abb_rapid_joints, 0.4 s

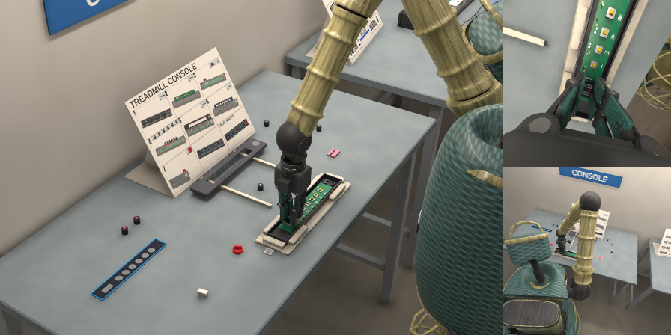R joints 149 3 28 130 -35 -29 -23, 525 -37 57, -1 -1 -100, -98 21 1, 17. Torso joints 567. Base. Camera 136 1309 1171, 29 -77 -57, -94 -35 0
MoveAbsJ [149.3,3.0,27.7,129.5,-35.2,-29.0,-22.9], vmax, fine, tool0;
g_MoveTo 17.3;
Set_torso [567.3];
Set_base [0.0,0.0,0.0];

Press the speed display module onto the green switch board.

MoveAbsJ [148.5,2.3,27.2,129.5,-35.5,-27.9,-22.6], vmax, fine, tool0;
g_MoveTo 0.0;
